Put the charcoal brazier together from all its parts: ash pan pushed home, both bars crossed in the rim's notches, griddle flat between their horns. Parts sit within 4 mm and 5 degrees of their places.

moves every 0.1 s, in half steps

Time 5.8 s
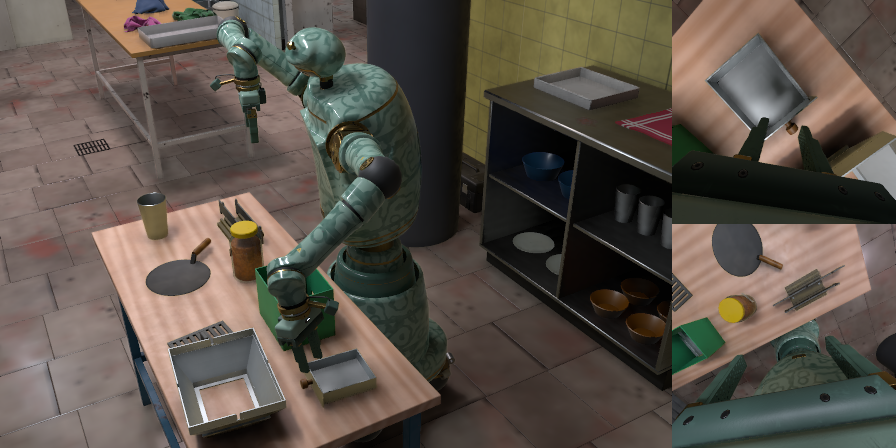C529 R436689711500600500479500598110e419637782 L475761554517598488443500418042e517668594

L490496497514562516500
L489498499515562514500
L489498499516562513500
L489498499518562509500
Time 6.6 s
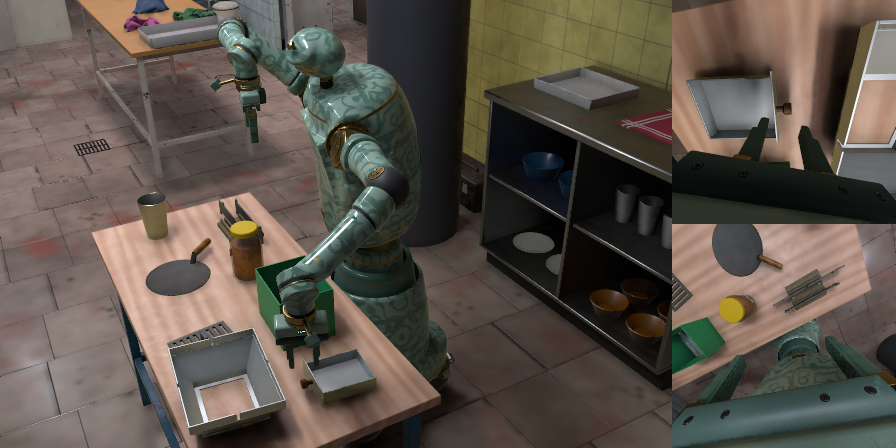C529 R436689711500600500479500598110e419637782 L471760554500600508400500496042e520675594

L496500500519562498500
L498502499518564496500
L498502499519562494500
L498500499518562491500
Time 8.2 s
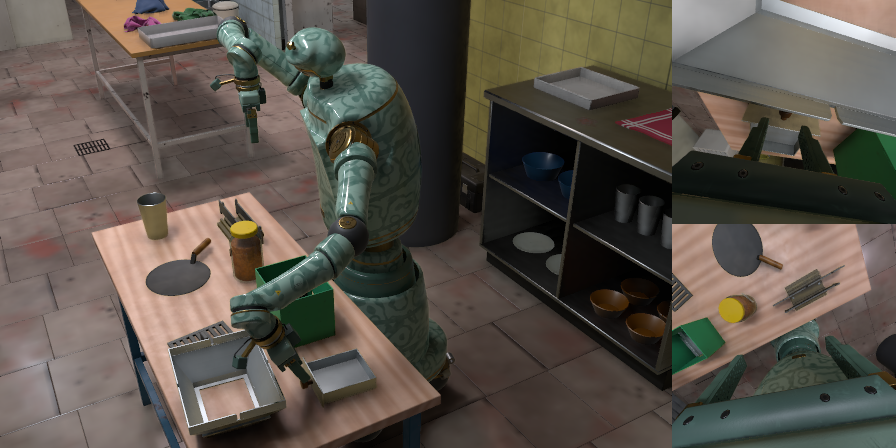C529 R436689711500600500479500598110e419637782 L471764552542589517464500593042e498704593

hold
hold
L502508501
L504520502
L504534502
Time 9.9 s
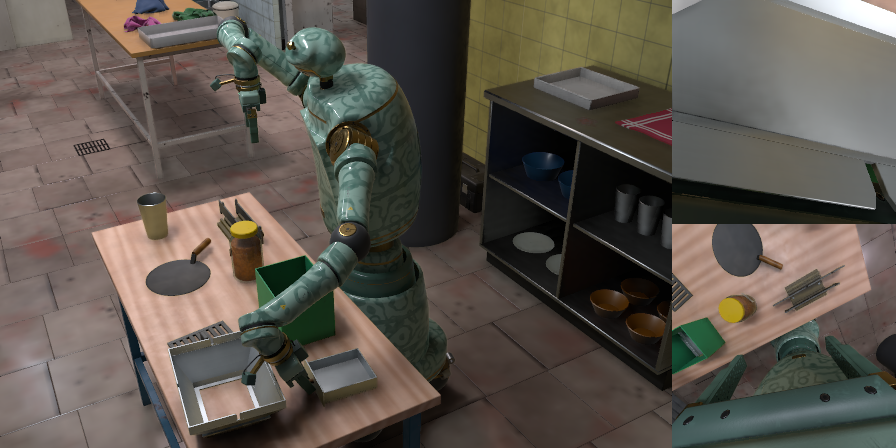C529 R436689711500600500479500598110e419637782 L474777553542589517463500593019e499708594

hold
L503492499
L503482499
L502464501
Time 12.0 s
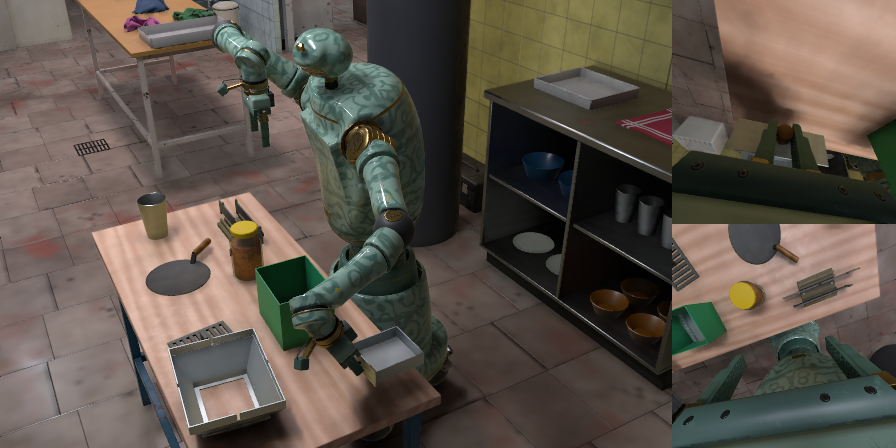C529 R443689702500600500465500594110e416637769 L504763551539589523449500586019e527701595

B490493565
B489492570
B488491574
B487491578
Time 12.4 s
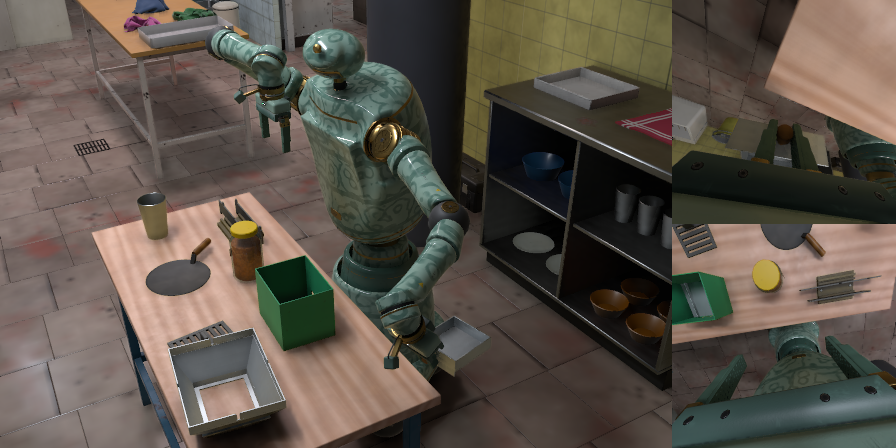C529 R455689691500600500446500584110e415637752 L546763556534589531432500574019e559701604

B487491580
B487491582
B487491583
B487491582
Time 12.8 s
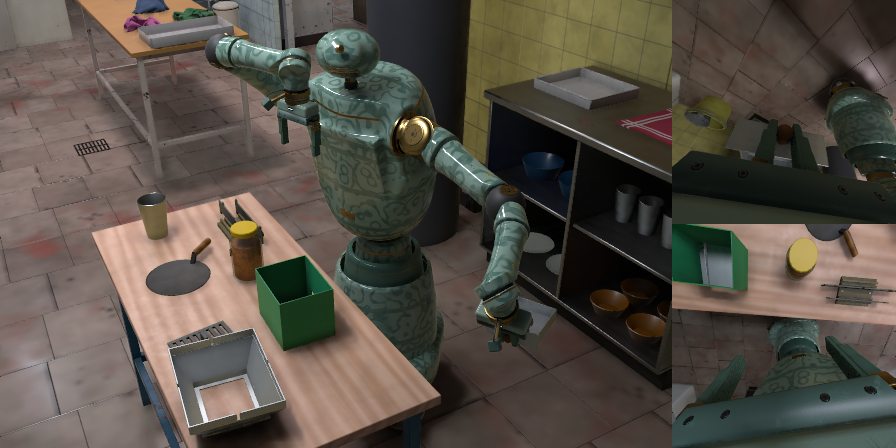C529 R472689682500600500427500569110e418637731 L593763574525589538417500555019e595701623

B488491580
B488491577
B488492574
B489492569
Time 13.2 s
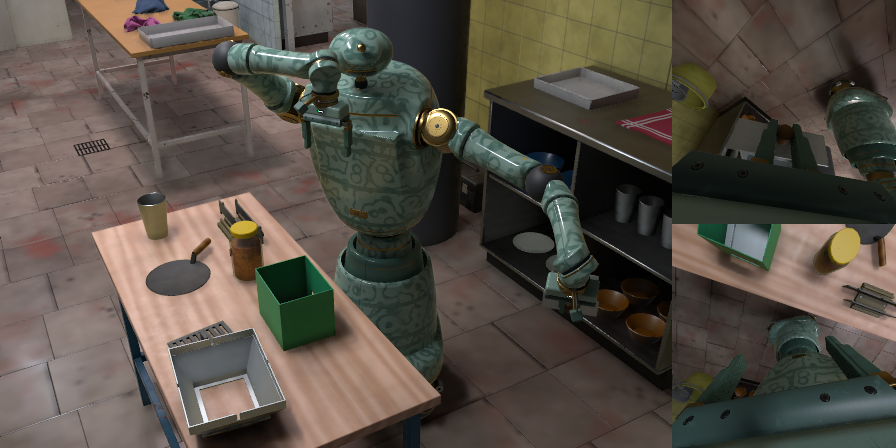C529 R490689677500600500413500550110e426637712 L633763600515589543406500534019e623701648

B490493563
B491494557
B492495550
B493495542
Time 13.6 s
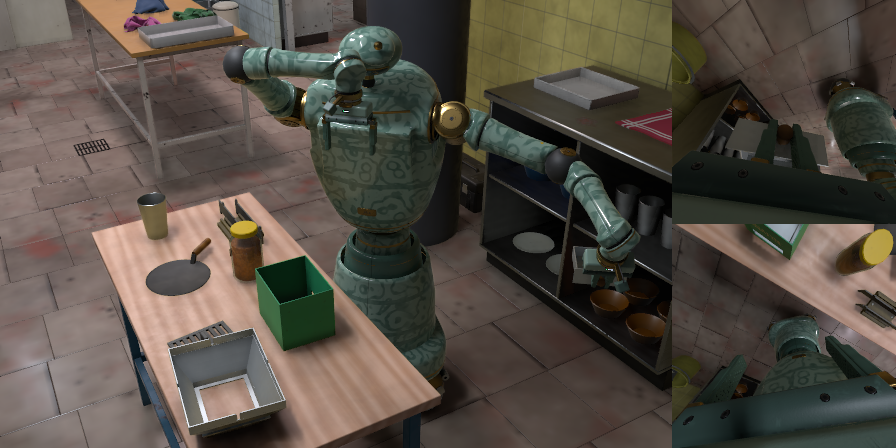C529 R503689677500600500406500534110e434637700 L658763626508589545401500517019e639701671

B494496534
B496497525
B498499516
hold
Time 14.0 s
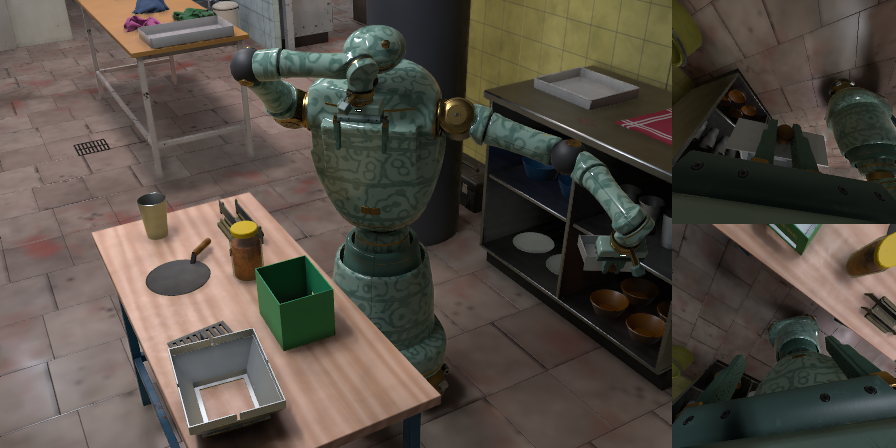C529 R510689677500600500404500527110e439637695 L668763639504589545400500509019e646701683

hold
hold
hold
hold
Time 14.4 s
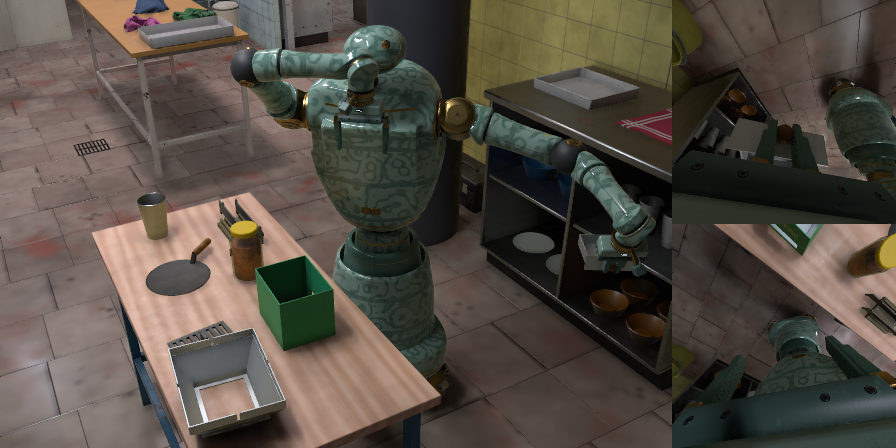C529 R510689677500600500404500526110e439637695 L668763639504589546400500509019e646701683

L487496503500494500500
L470492503500488500500
L449488503503480499500
L428486504503472499500
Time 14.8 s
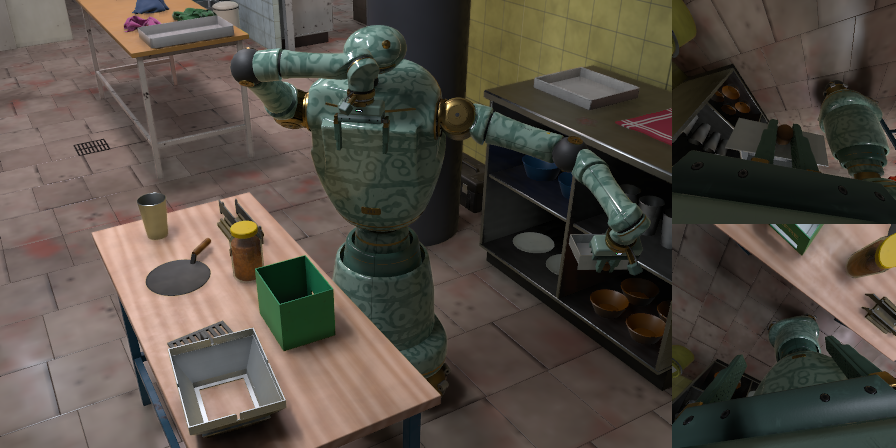C529 R510689677500600500404500526110e439637695 L662762639501589546400500501019e647699684

L408484505502464501500
L394484505502458501500
L387484506502456501500
R498500499 L385484505500454500500
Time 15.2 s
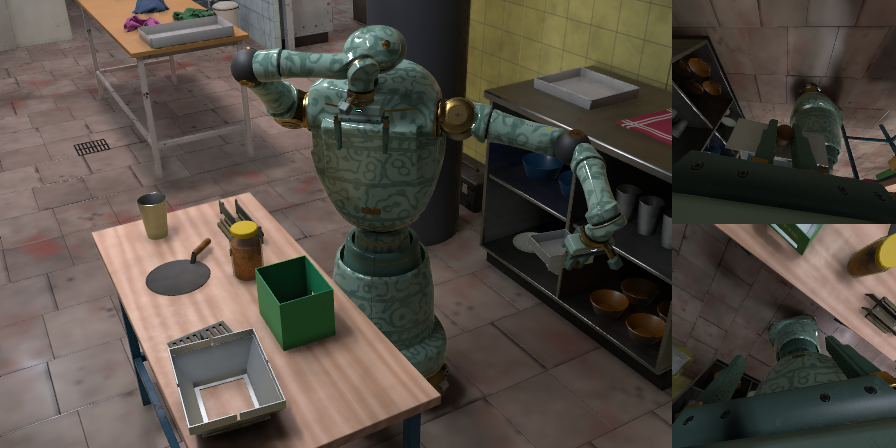C529 R510689677500600500404500526110e439637695 L640759639488589544404501472019e649695686

R492506494500498500500 L386484503500454500500
R480514486500494500500 L386484503502454501500
R464524469500490500500 L385484502501454503500
R449530454500484500500 L385484502501456503500
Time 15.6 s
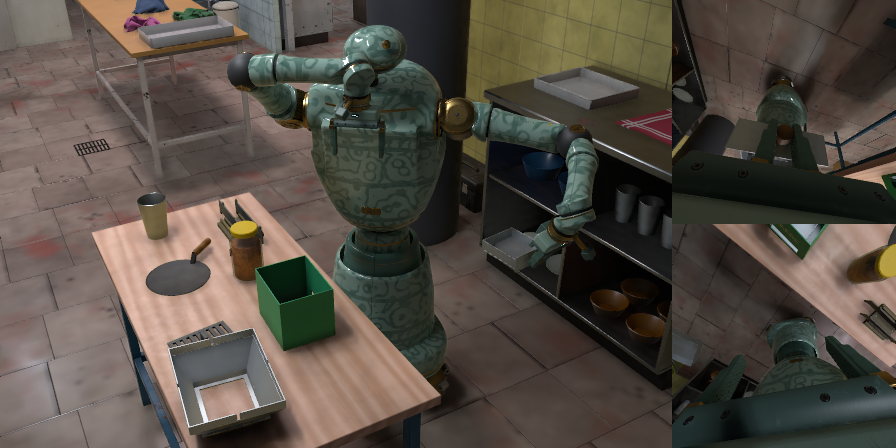C529 R507691674500600500403500523110e436640693 L619756640476589538417501444019e650693688

R436534441500480500500 L387486501502456501500
R426538433498478499460 L387486501502454501500
R423538430497478501460 L388486500500454500500
R422538429499476502460e459564488 L386484499499454502500
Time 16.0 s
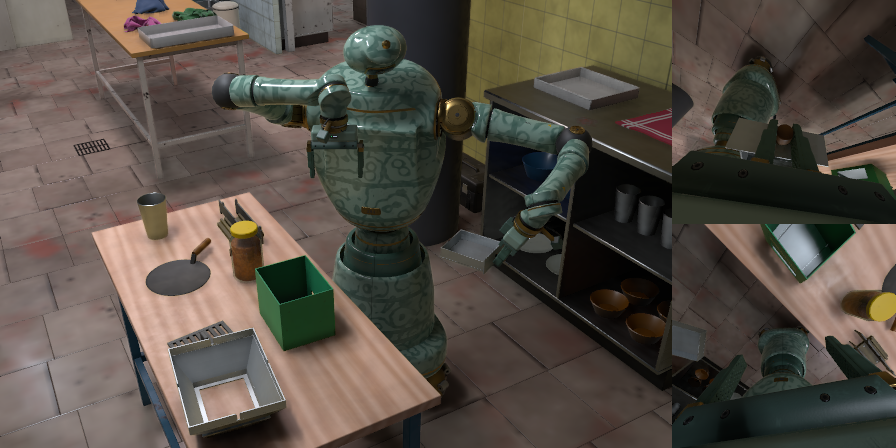C529 R491700659501600500400501507110e425652690 L592754640464590526443501418019e649694687

R423536427499476502500e464564491 L388484500499456502500
R423538427500476500500e471564492 L388486500499456502500
R423538427499476502500 L388488500501454503500
R424536428497476501460 L389486498501454503500
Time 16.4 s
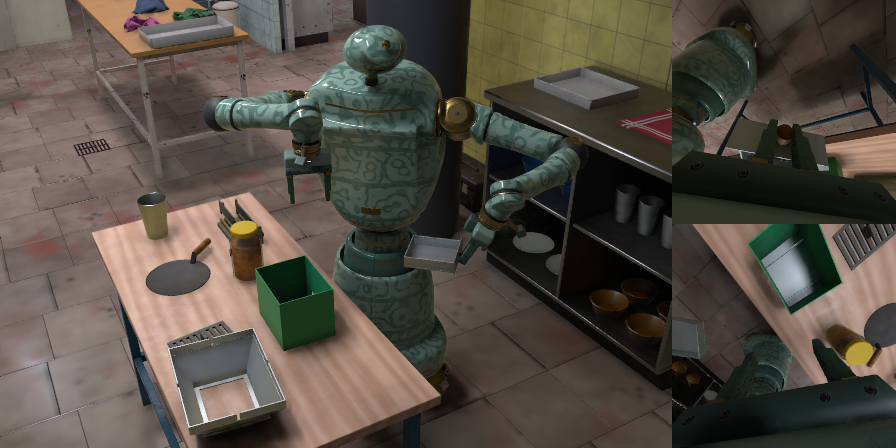C529 R474708643501600501401501489070e419666689 L568751639457590512474501403019e645701682

R423540430497476501470 L389486498499456502500
R424542428497478501500 L389486498499456502500
R426546429497478501500 L389486498499454502500
R429550433497478501500 L391486499499456502500
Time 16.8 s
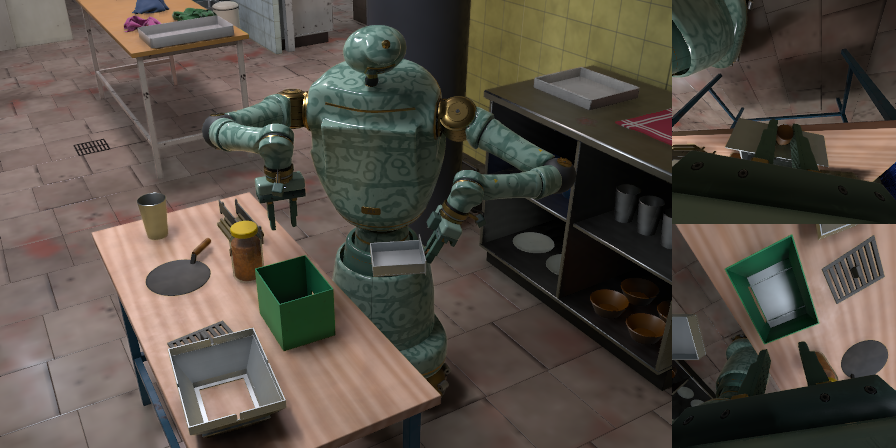C529 R458718628501600500404501472040e418677687 L545749639456590497508501400019e634711670

R438556442500480500500 L398488498499460502500
R447560449499484502500 L407492498499462502500
R464558464497488501500 L424496500499468502500
R480550478496492500500 L439500501499476502500
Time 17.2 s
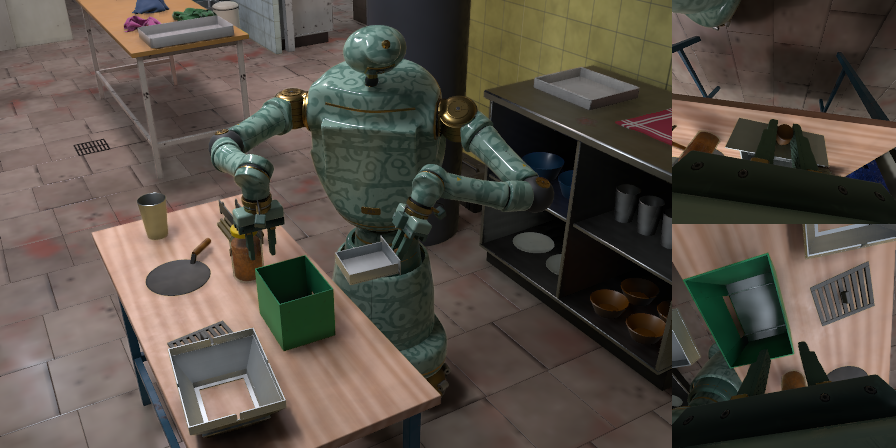C529 R447729618500600501408501461040e421687684 L527748638458590486533501406019e617716658

R492536489 L462506501497484501500
R497526496 L479508501497492501500
R500514500 L490506502499496502500
hold
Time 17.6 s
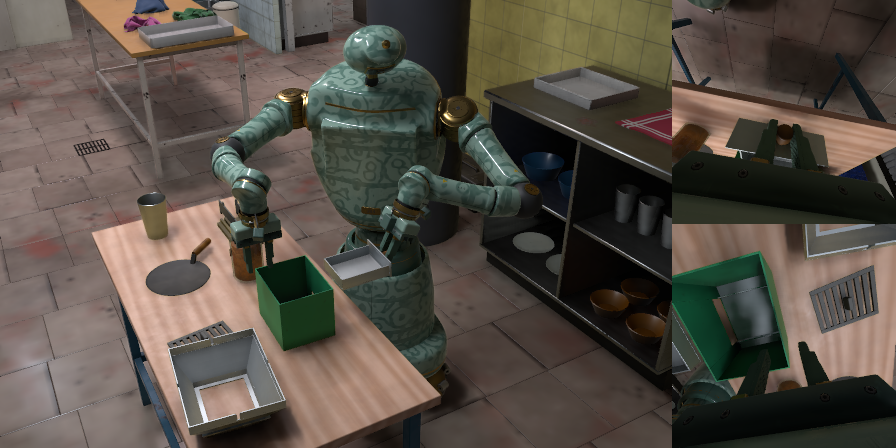C529 R445737615501600500409500459040e421692684 L520750638460590481543500410019e611719656

L499498502499500502500
hold
hold
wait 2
R502496501 L502496501
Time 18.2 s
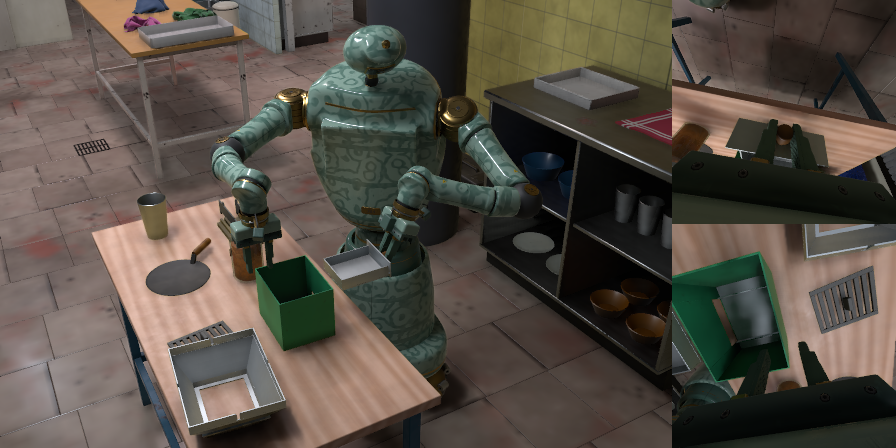C529 R445737615501600499409500459040e421692684 L520750638460590481543500410019e611719656

hold
hold
hold
R501508503 L499506502
R504520502 L498518504499498502500
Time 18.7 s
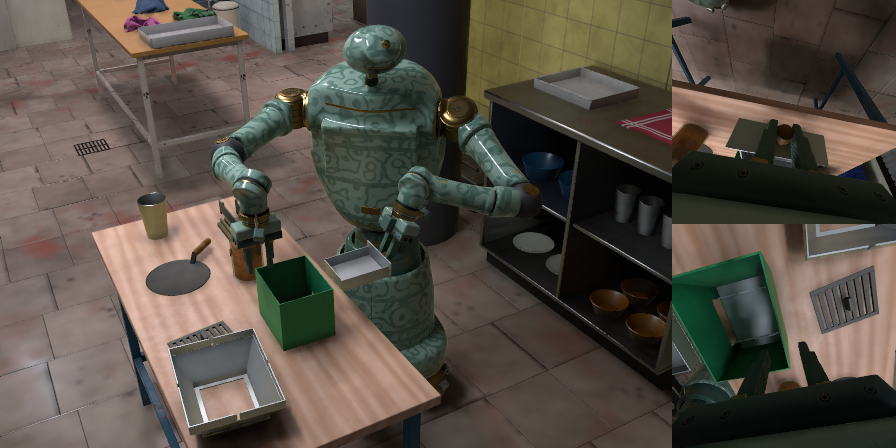C529 R445738615500600499409500459040e421692684 L520751638460590481543500410019e612719656

R504532502 L496538507499494502500
R502538501 L495552509499492502500
R502540501 L495562509499492502500
R502540501 L495564509499492502500
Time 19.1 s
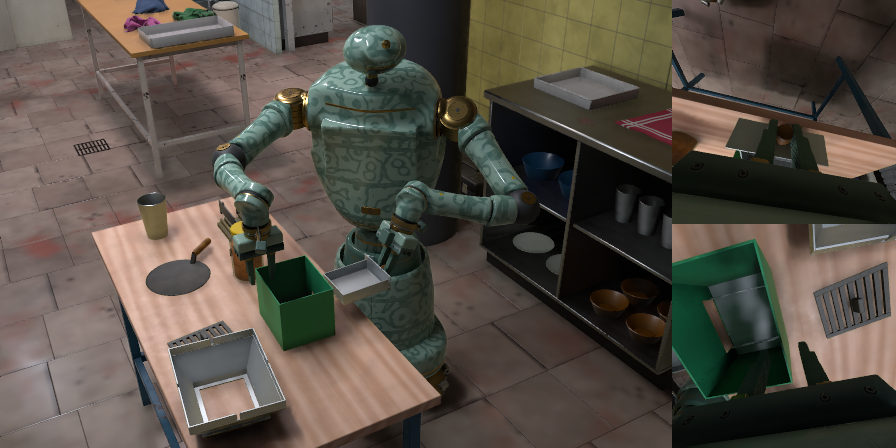C529 R445747615501600499409500459040e422696684 L519764640460589478548500412019e611725660

R501530503500498500500 L492558507498492504500
R499520502 L485544504498494504500
R500510500500500500500 L479526498497496501500
L475510492
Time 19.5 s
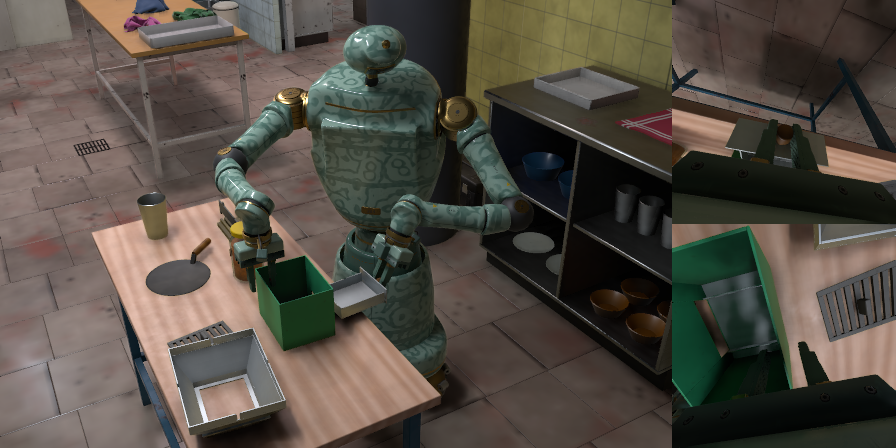C529 R445751615501600500409500458040e422699684 L515772640461589476552500415019e609732663

L474500489
L478498491
L480496499
L480496503
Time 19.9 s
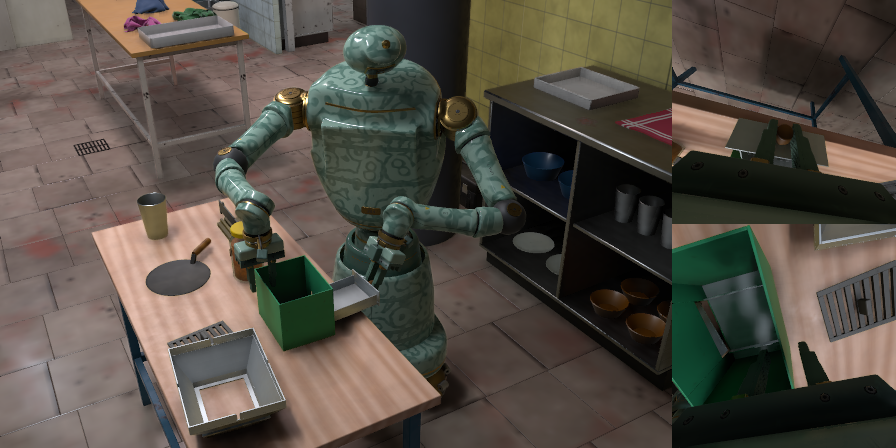C529 R446751615501600500409500458040e422699684 L510772638461589476552500415019e603733662

L483498503
L487500495499502502500
L489498486499506502500
L492498480500510500500
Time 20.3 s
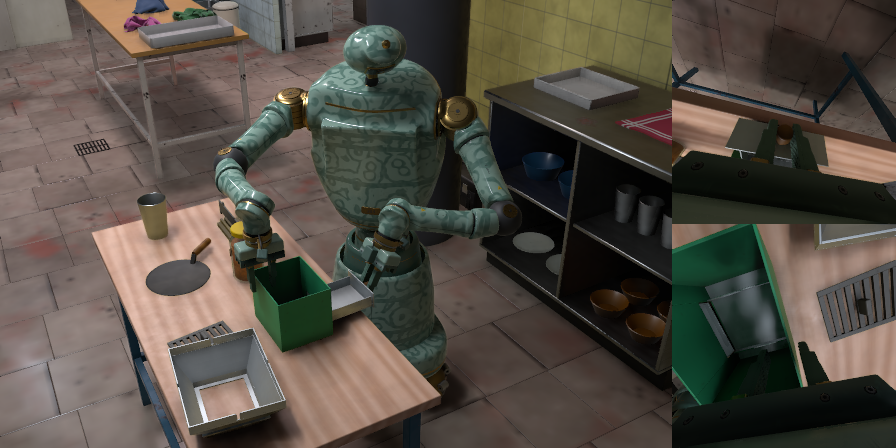C529 R446751615501600500409500458040e422699684 L507773636460589477549500413019e601733661

L496498482499510502500
L499500488499506502500
L501498494
hold
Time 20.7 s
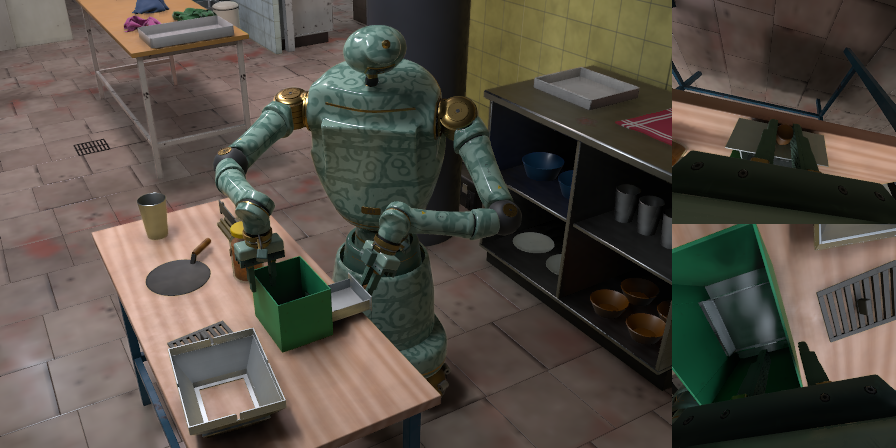C529 R445751615501600500409500458040e422699684 L507773634459589479545500411019e600732660

hold
hold
R495498497500496500500
R489500495500494500500
R489500495500494500500
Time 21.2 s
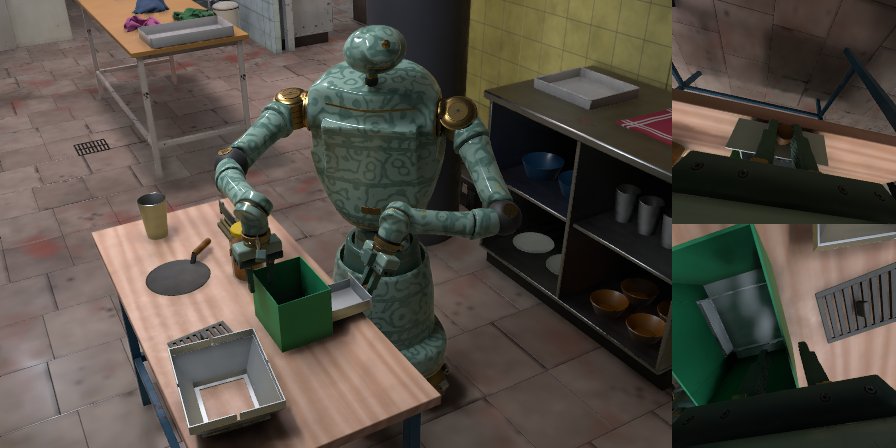C529 R444751615501600500410501456040e423699684 L507773634459589479546500411019e600732660

R492500494500494500500
hold
R498498499
hold
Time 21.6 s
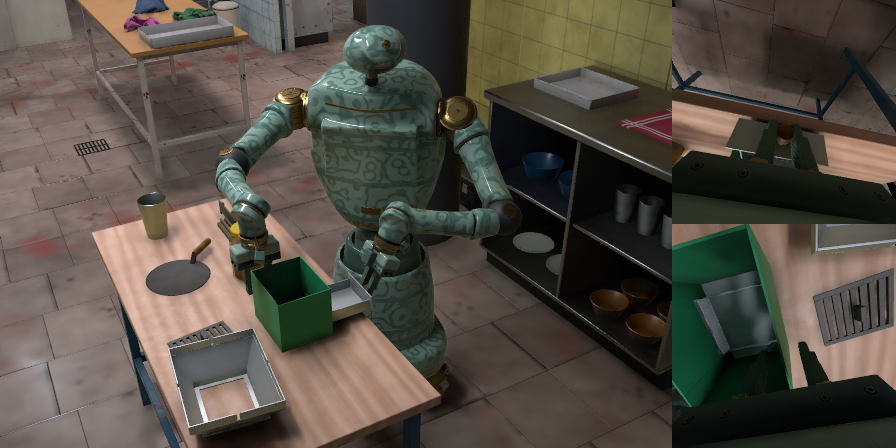C529 R443751614501600500411501454040e424699684 L507773634459589479546500411019e600732660

R499498502500500500460
hold
hold
hold
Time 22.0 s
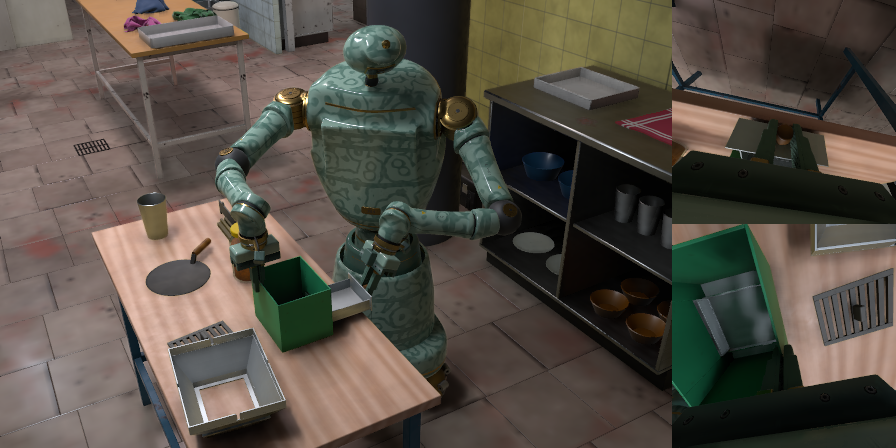C529 R443751614501600500411501454002e424699684 L507773634459589479545500411019e600732660

L494498499
L483498498500498500500
L468498493500496500500
L454498485
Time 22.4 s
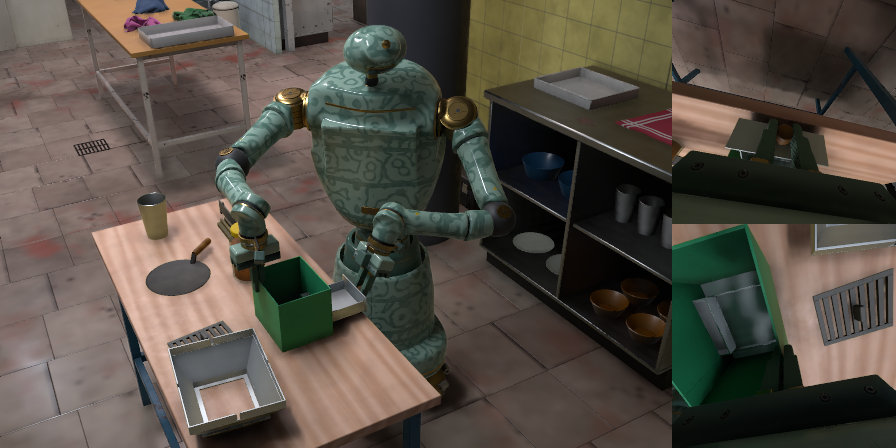C529 R443751614501600500411501454002e423699684 L502773633460589478547500412019e596733659

L446498479
L444496474
L445496472
L445496472
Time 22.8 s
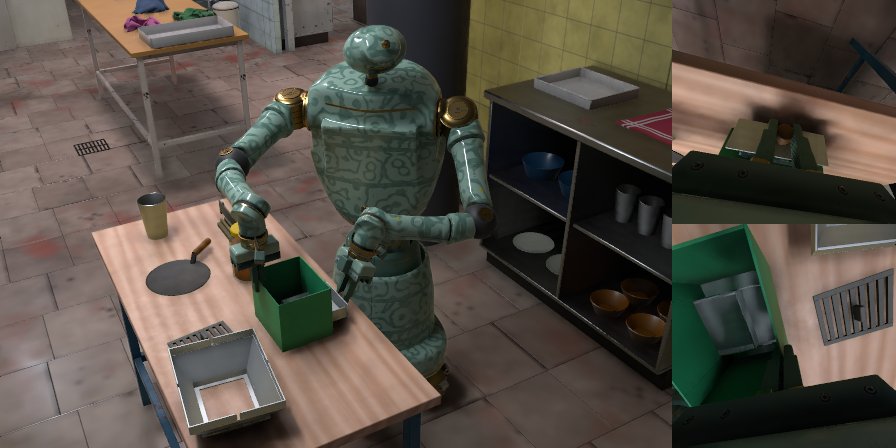C529 R443751614501600500411501454002e424699684 L490773627460589479547500412019e584732656

L446496473497498501500
L451498477
L460498482
L473498486
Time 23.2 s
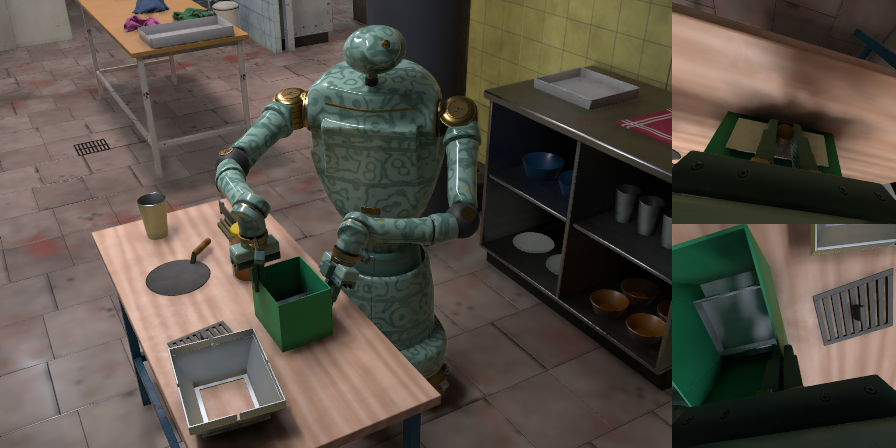C529 R443751614500600500411501454002e424699684 L480773622460589478548499412019e572731655

L486496493
L494496499
hold
hold
R504500502498500499524 L498498499500500500522
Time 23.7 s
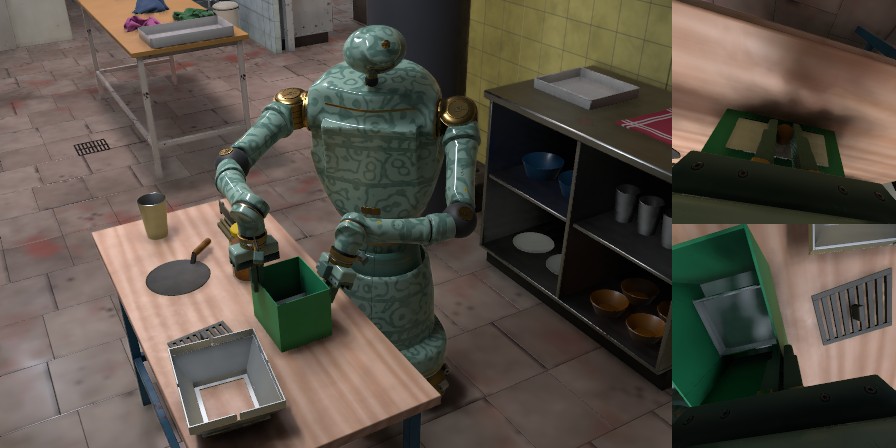C529 R442751614500600500411500454002e424699684 L479773621460589478547499412019e570730655

hold
hold
hold
R502492501 L506498505
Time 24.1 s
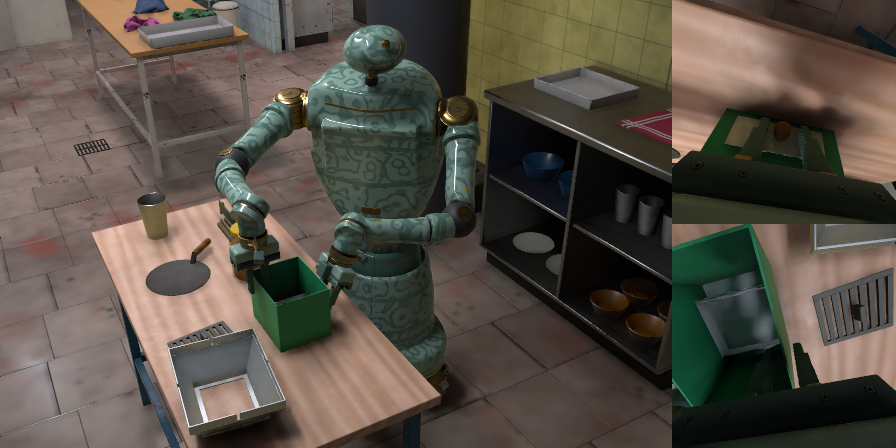C529 R443751614501600500411501454026e423699684 L479773621460589478547499412041e570730655

R502482501 L513492509
R500468500 L523484512
R500454500 L532472516
R499448502 L529456517
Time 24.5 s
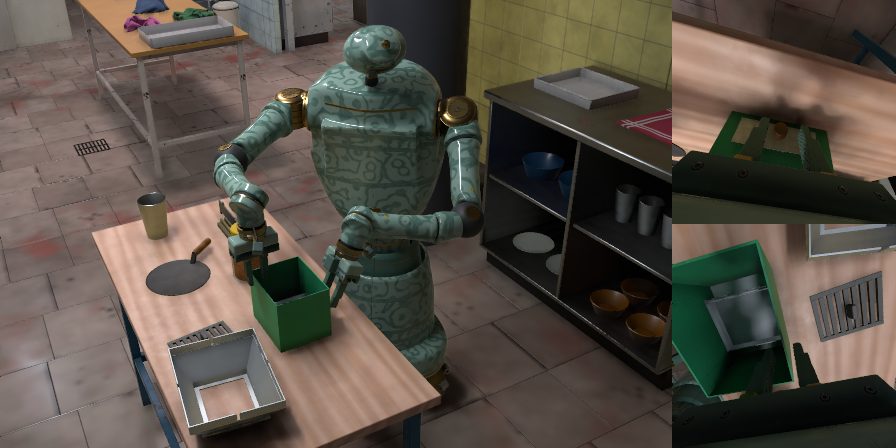C529 R443744614501600500411501454026e423696684 L484769624460589478548499412041e575730654

R501450503 L517436511
R500460500 L506418505
R500472500 L502406501
R502484501 L502404501
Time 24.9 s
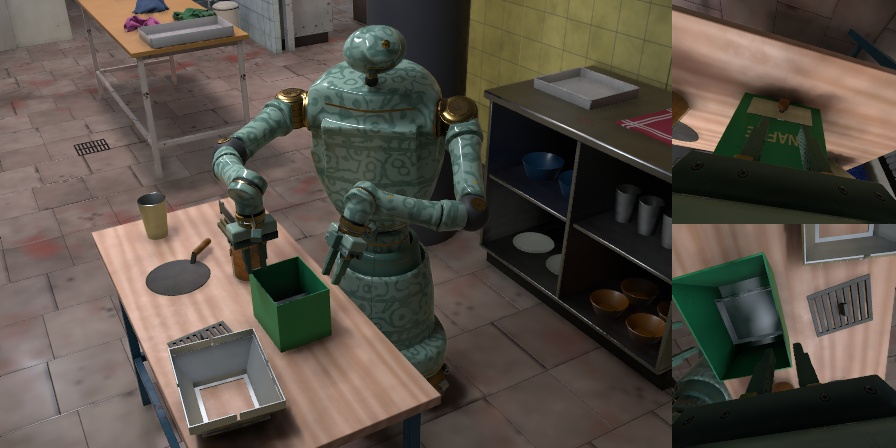C529 R443737614501600500411501454026e423692683 L486751625460589478548499412041e577723650

R501492503 L500410500
L499424502
L499440502
L500456500
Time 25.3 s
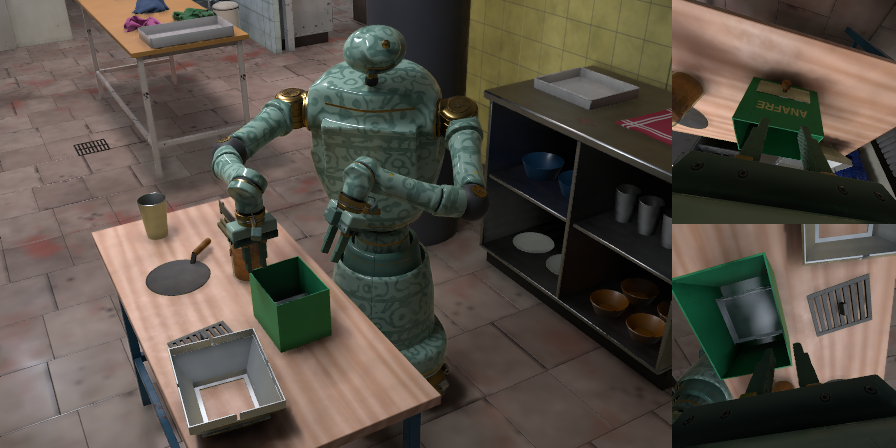C529 R443736614501600500411501454026e423691683 L486737625460589478548499412041e575713645

L500470500
L502482501
hold
hold
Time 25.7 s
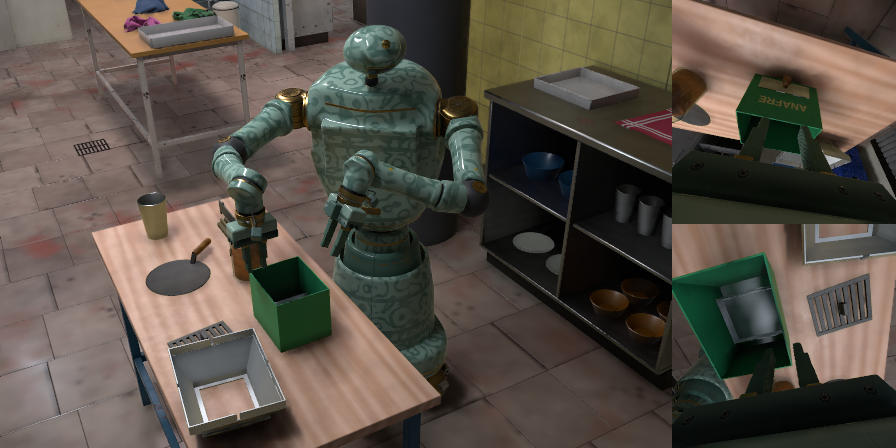C529 R443736614501600500411501454026e423691683 L486733625460589478548500412041e575710644

hold
hold
B501502498
B503504496
B505505494
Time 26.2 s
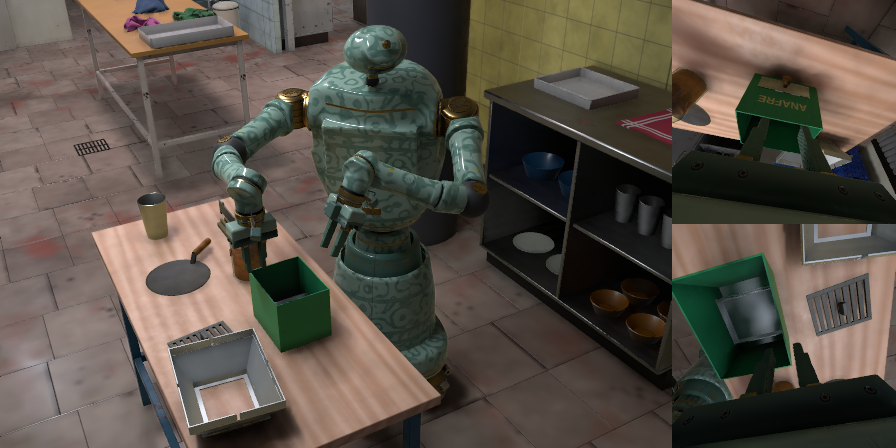C529 R443736613501600500411501455026e423691683 L486733624460589478547499412041e575710643

B506507492
B507509490
B508510488
B510512486
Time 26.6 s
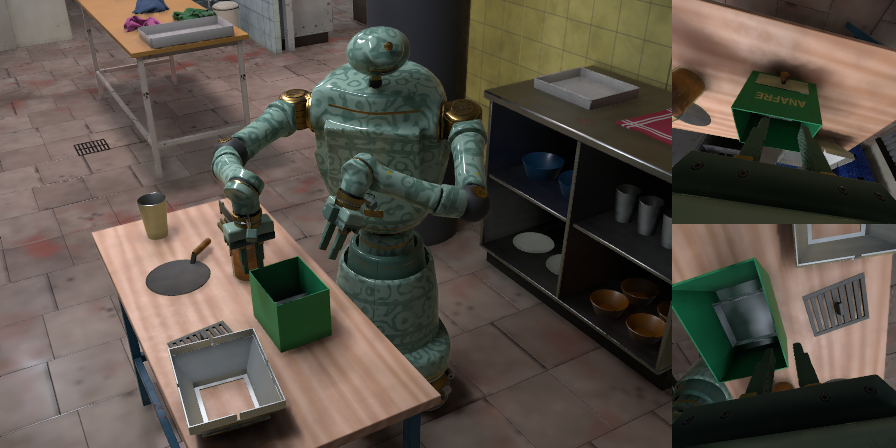C529 R441736612501600500409501458026e423691682 L484733621459589479544500410041e574710638

R500500500 B511514484
B512515482
B513516481
L499498502 B515518480
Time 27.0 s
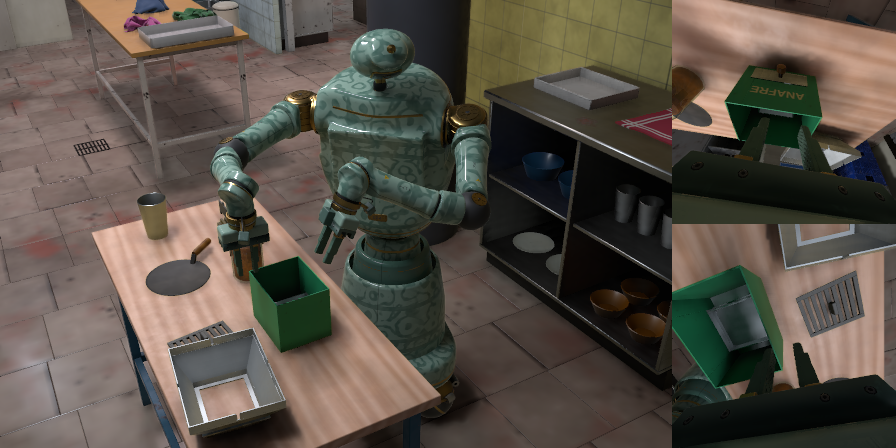C529 R438736610501600500407501463026e424691681 L481733617458589482539499408041e572710629

B516519478
B517520477
B517521476
B518522474
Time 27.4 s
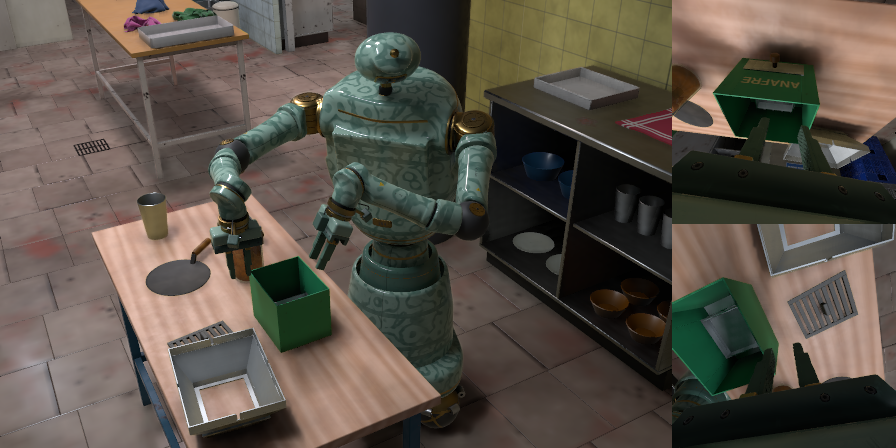C529 R433736607501600500405501469026e425691679 L478733611457589485532500405041e569710617

B519523473
B520523473
B520523472
B520524472
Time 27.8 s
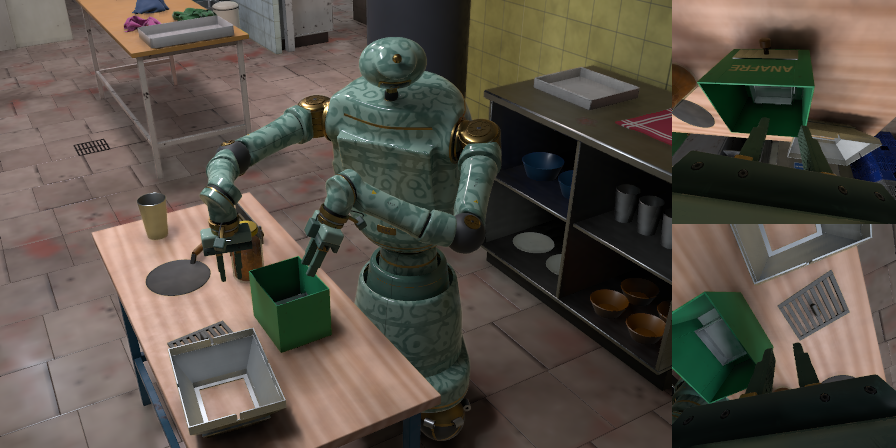C529 R428736604501600499403501477026e426691677 L472733605456589488524500403041e564710603

B520525471
B521525471
B521525471
B520525471
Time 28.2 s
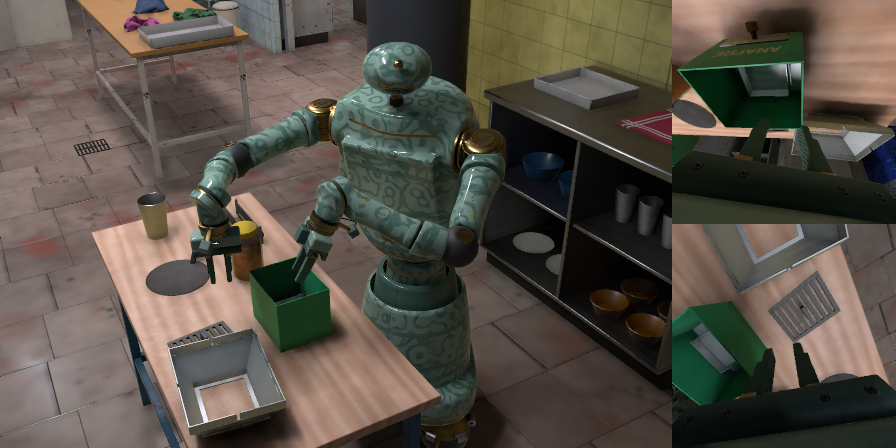C529 R422736602501600499401501486026e426691674 L467733598455589492516500401041e558710589

B520524471
B520524472
B520524473
B519523473
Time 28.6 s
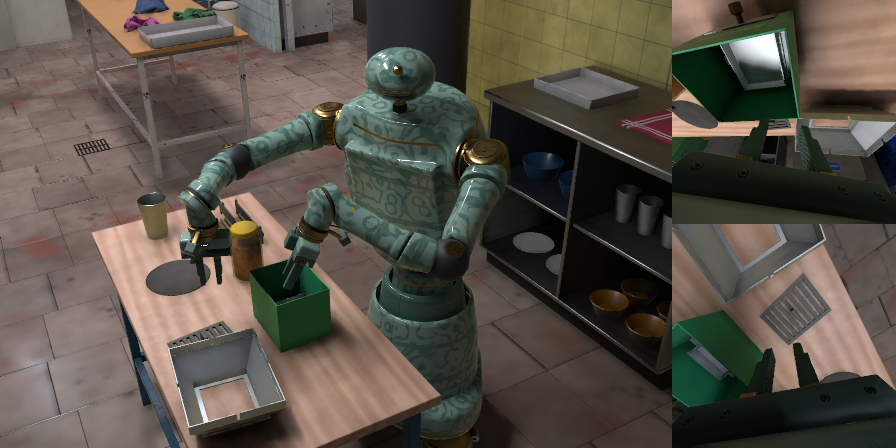C529 R417736600501600499400501494026e427691672 L461733593454589496508500400041e551710576

B519522474
B518521475
B517520476
B516519478
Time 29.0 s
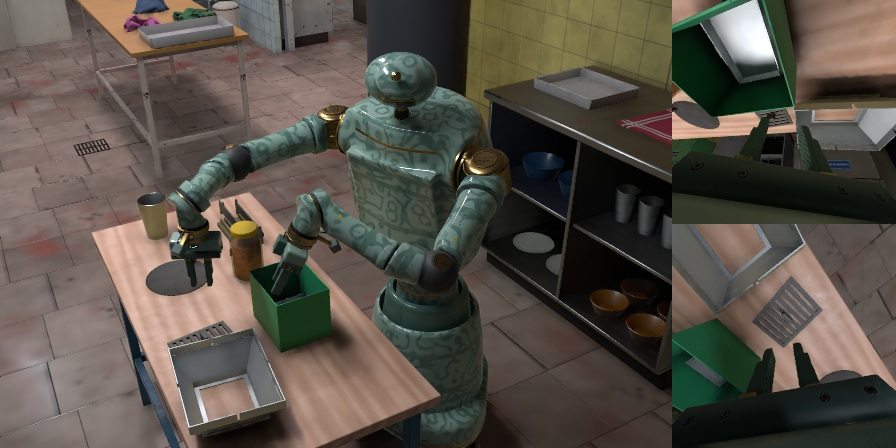C529 R412736599501600499400501501026e427691670 L455733589454589499501500400041e543710564

B515519479
B514517480
B513516482
B511514484
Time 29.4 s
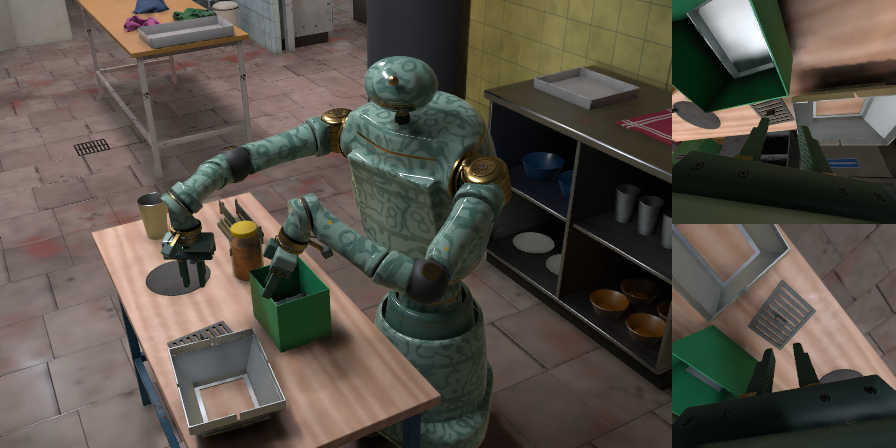C529 R408736598501600499400501507026e427691668 L450733585454589502494500400041e537710556

B510513485
B509511487
B508509489
B506508491
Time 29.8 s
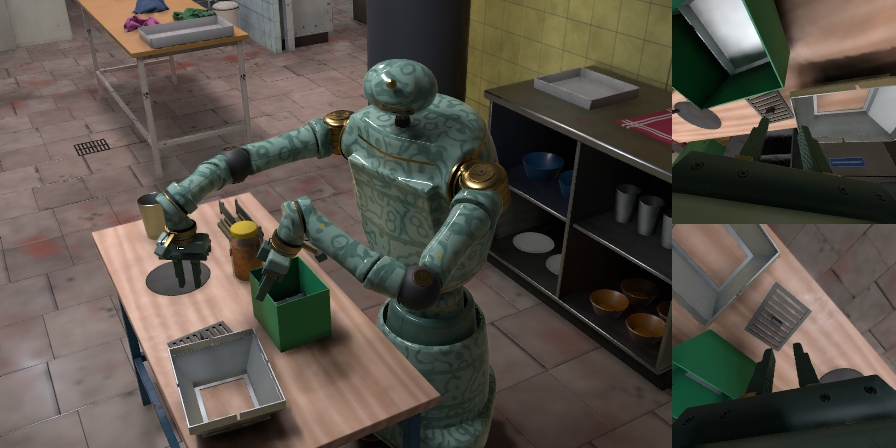C529 R405736598501600499401501511026e427691667 L447733583454589504491500400041e532710550

B505506493
B503504495
B502502498
hold
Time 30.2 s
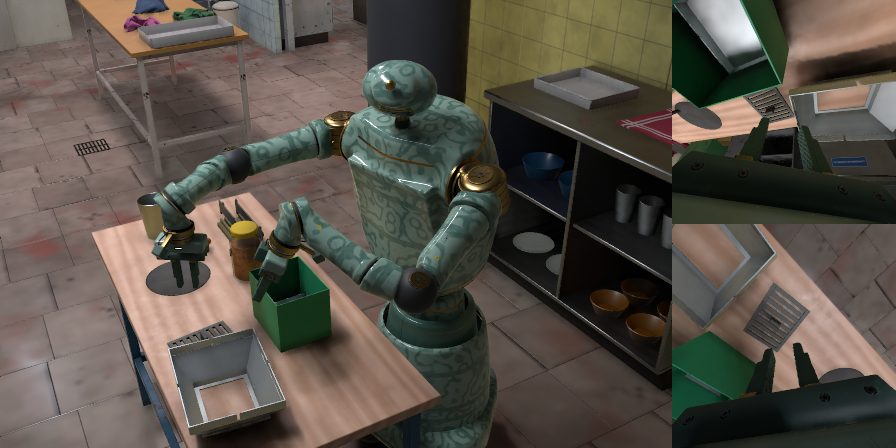C529 R404736598501600499401501512026e427691666 L446733583454589504489500401041e531710548

hold
hold
R504492511 L502502496499506497500
R504486522 L503506490498514495500
R509478540 L504510484498524490500
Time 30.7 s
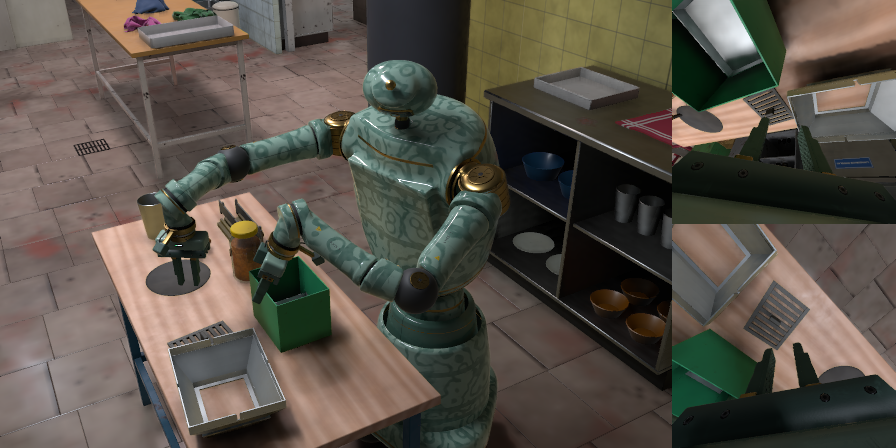C529 R405735600500600499401500512026e426691669 L446734582457590506485499401041e531710548

R513470558 L505514476496534485489
R516466575 L507516468494546481500
R518464588 L510518462492552480500
R521462596 L510518458489554481500
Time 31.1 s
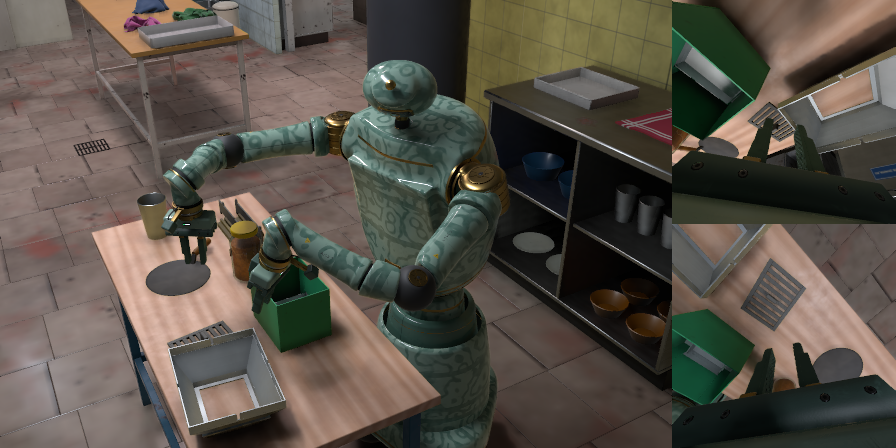C529 R408728615500600499401500512026e420687686 L448738575472595514454500411030e529708549

R522462598 L509518455485556481500
R522464598 L507518454482556482500
R522464598 L507518454481554484500
R521464596 L506520456482550487500
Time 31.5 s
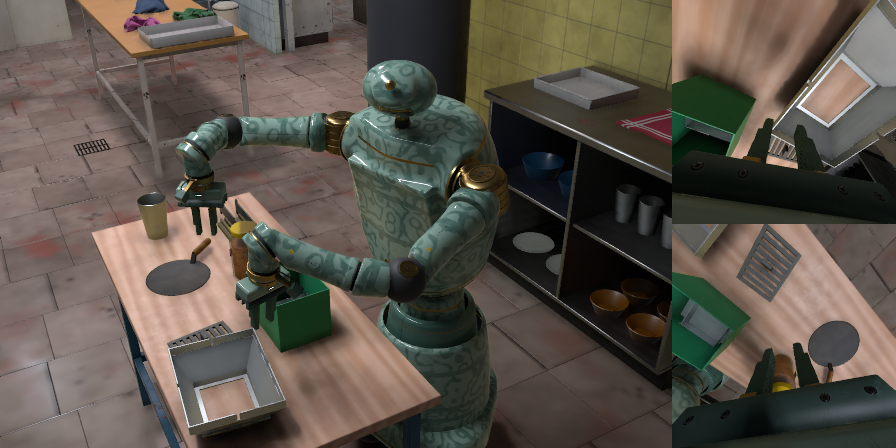C529 R412721635500600499401500512026e419682707 L449742565491599511422499437030e524704551

R521464596 L506522461483546489500
R518464588 L504524466486538493500
R517466578 L502526474488530494500
R515470564 L501524485492518498500
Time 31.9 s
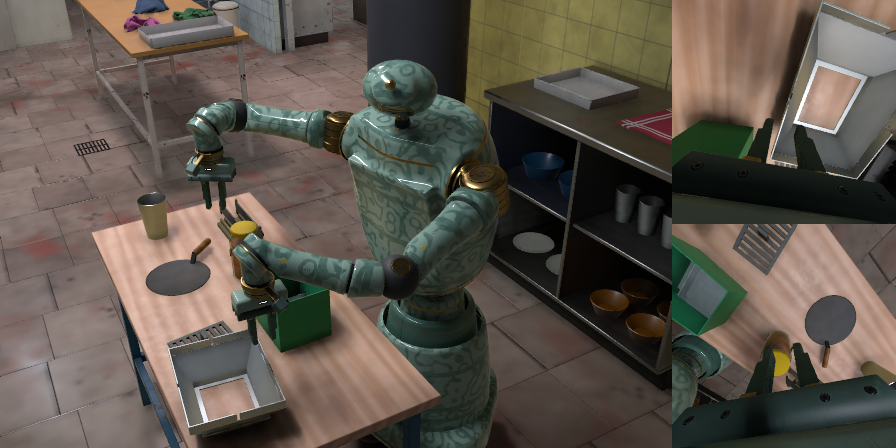C529 R416713654500600499401500512026e423679724 L450747558499600502407500462030e522705554

R512476551 L502520492496508500500
R509480536 L502510496
R504486522
R502492510
